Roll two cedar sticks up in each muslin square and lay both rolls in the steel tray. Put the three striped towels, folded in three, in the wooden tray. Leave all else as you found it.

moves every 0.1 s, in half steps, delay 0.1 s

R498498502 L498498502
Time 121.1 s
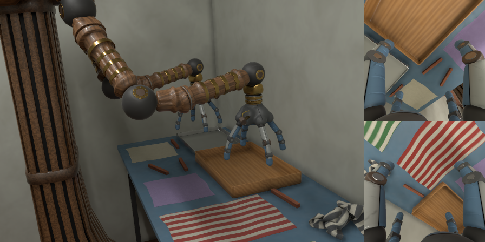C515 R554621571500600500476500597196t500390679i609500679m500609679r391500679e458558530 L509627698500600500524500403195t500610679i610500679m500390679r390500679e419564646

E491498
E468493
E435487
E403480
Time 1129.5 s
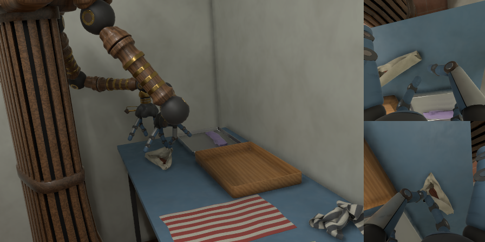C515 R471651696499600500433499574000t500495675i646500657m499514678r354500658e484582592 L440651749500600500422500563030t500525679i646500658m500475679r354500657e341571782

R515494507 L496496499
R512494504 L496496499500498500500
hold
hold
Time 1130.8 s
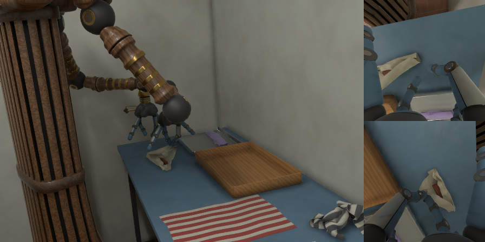C515 R474650697499600500433499574000t500495675i646500657m499514678r354500658e485581593 L439650750500600500421500561030t500525679i646500658m500475679r354500657e341572782

R505504507500502500500
R508506509
R510508510500502500500
R511510512
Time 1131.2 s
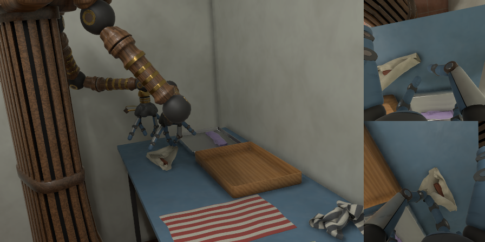C515 R476652699499600500434499575000t500495675i646500657m499514678r354500658e485582595 L439650750500600500421500561030t500525679i646500658m500475679r354500657e341571782

R511510512501502498500
R508508512501502498500
R508508512500502500500
R511510512500502500500
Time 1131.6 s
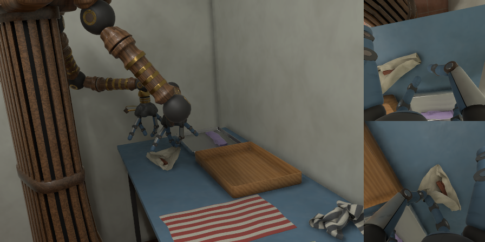C515 R479654703499600500435500576000t500495675i646500657m499514678r354500658e485582598 L439650749500600500421500561030t500525679i646500658m500475679r354500657e341572782

R511512512501502498500
R510512510501502498500
R511510509
R511512509500502500500
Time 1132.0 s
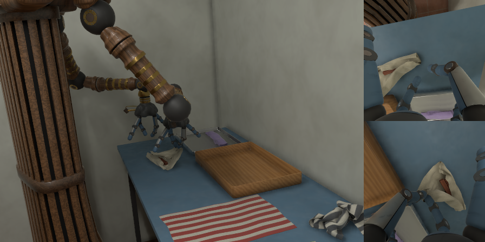C515 R481657705500600500436500577000t500495675i646500657m499514678r354500658e485582601 L439650750500600500421500561030t500525679i646500658m500475679r354500657e341571782

R509514508
R509514508501502498500
R511512509
R509512508500502500500
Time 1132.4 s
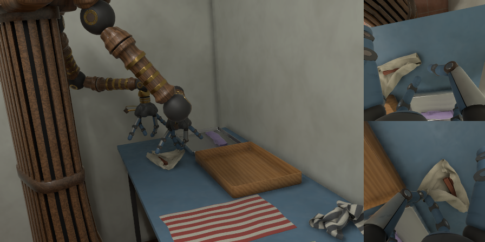C515 R484660707500600500437500578000t500495675i646500657m499514678r354500658e485583603 L439650750500600500421500561030t500525679i646500658m500475679r354500657e341572782

R509512508
R509514508501502498500
R509514508501504498500
R509514508
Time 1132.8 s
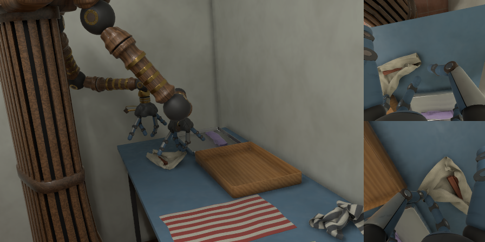C515 R486664710500600500439500579000t500495675i646500657m499514678r354500658e485583606 L439650750500600500421500561030t500525679i646500658m500475679r354500657e341572782

R508516506502502501500
R507516508503504500500
R507514508501504498500
R505512504
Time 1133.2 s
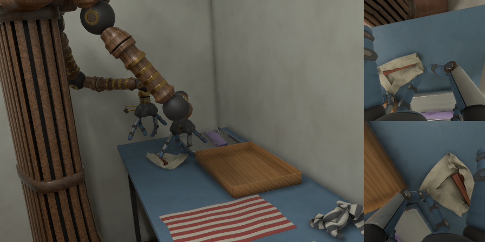C515 R488668712500600500441500581000t500495675i646500657m499514678r354500658e484583608 L439650750500600500421500561030t500525679i646500658m500475679r354500657e341572782

R503508503500502500500
hold
hold
hold
hold
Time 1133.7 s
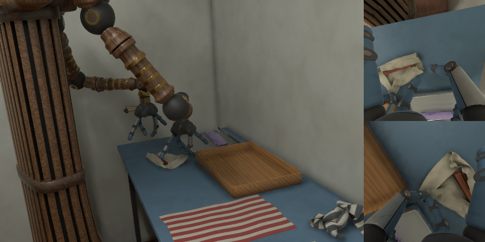C515 R489669712500600500441500581000t500495675i646500657m499514678r354500658e484584609 L439650750500600500421500561030t500525679i646500658m500475679r354500657e341572782

hold
R500498497500494500500 L499502492500502500500t500506500m500494500
R501498496500488500500 L498506483501504498500t500511500m500489500
R501494496500482500500 L499510476501508498500t500516500m500484500
R502492494500476500500 L498514470501510498500t500514500m500485500
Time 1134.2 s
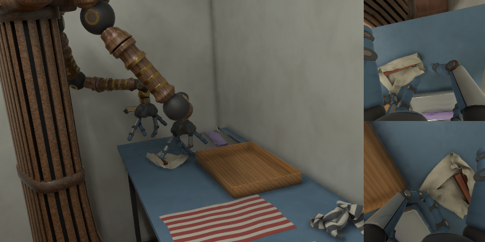C515 R489668712500600500435500576000t500495675i646500657m499514678r354500658e486582609 L439652747501600501423500564051t500536679i646500658m500465679r354500657e341572781

R502492494500474500500 L499514469503510497500
R501494493500474500500 L499514469503510497500
R502494494500474500500 L498514468503510497500
R502492494502476501500 L497514469503510497500
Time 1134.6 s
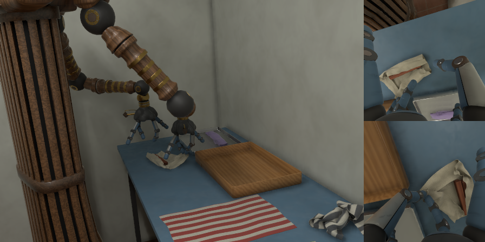C515 R490667711500600500421500561000t500495675i646500657m499514678r354500658e490579608 L440655740503600502429500570069t500545679i646500658m500455679r354500657e343573780

R501492496502476501500 L497514469501510498500
R502492494500474500500 L499514469500510497500
R502494494500474500500 L499514469501510496500
R502494494500476500500 L498514468503510497500
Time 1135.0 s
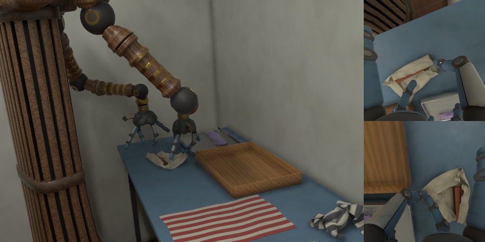C515 R490666710500600500410500544000t500495675i646500657m499514678r354500658e494576607 L440659733505600503434501575070t500545679i646500658m500455679r354500657e344574779

R498494496500484500500 L498514468501510498500
R500496497500492500500 L498514468501510498500
L498512468501510498500
L497512469501508498500
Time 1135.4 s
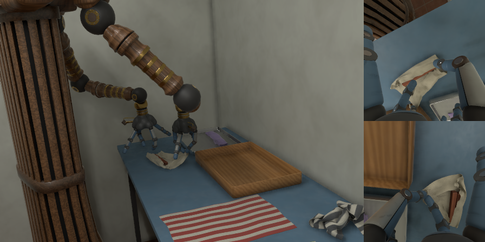C515 R491665709500600500407500536000t500495675i646500657m499514678r354500658e496574607 L439662727506600504440501580070t500545679i646500658m500455679r354500657e347576777

L497514469501508498500
L497514469501510498500
L496512466501510498500
L496512466501508498500
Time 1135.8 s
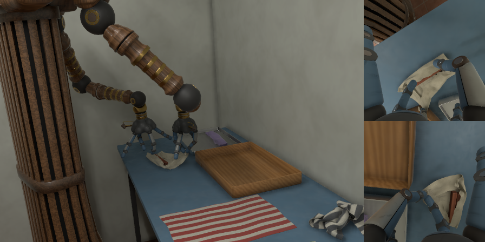C515 R491665709500600500407500536000t500495675i646500657m499514678r354500658e495574607 L439665719508600504447501585070t500545679i646500658m500455679r354500657e350577775

L498514468501508498500
L498514470501510498500
L498518473501508498500
L499524479501506498500
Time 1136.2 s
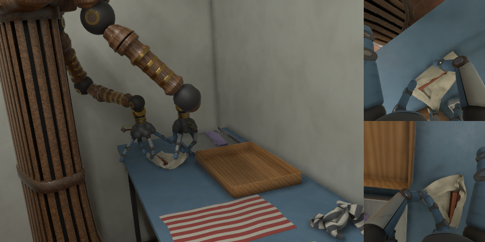C515 R491665709499600500407500536000t500495675i646500657m499514678r354500658e495574607 L439669713509599505452500588070t500545679i646500658m500455679r354500657e353579773

L502530488
L504530495
L501524498
L500516500
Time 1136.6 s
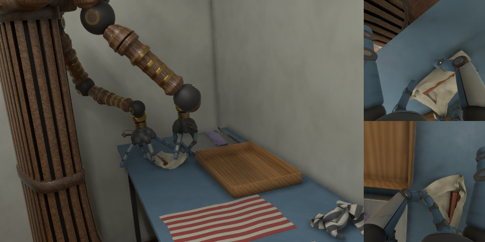C515 R491665709499600500407500536000t500495675i646500657m499514678r354500658e495574607 L440675711509599505453500588070t500545679i646500658m500455679r354500657e354581770

L500508500
hold
hold
L503498503
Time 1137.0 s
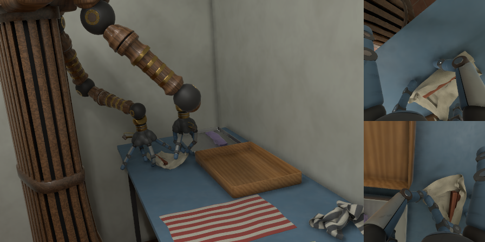C515 R491665709499600500407500536000t500495675i646500657m499514678r354500658e495574607 L440677711509599505453500588070t500545679i646500658m500455679r354500657e354581770

L509498505
L512500507
L512500507e505504494
L512498507
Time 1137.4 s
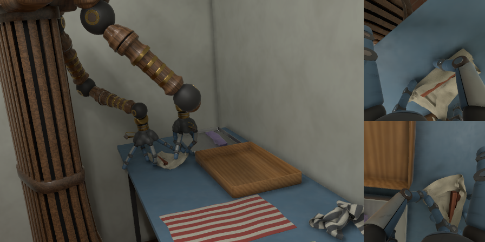C515 R491665709499600500407500536000t500495675i646500657m499514678r354500658e495574607 L443677713509599505453500589070t500545679i646500658m500455679r354500657e355581770

L512498507
L511498506
L510498503
L509492505
